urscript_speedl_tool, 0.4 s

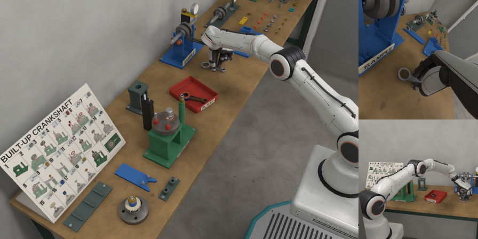R 189 1090 1414, -1 100 0, 45 0 89, 13, tips 21 47 176, 34 82 178, 9 81 178, -14 57 86, -30 57 78. Base. Camera 1111, 0 73 69, 100 0 0

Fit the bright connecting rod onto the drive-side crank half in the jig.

speedl(in_tool([0.001, -0.008, -0.068, 0.00, 0.00, -0.03]), a=5)
rq_move(255)
set_thumb([0.000, 0.000, 0.000])
set_index([0.000, 0.000, 0.000])
set_middle([0.000, 0.000, 0.000])
set_ring([-0.002, 0.003, -0.011])
set_little([-0.001, 0.002, -0.007])
set_base([0.000, 0.000, 0.000])
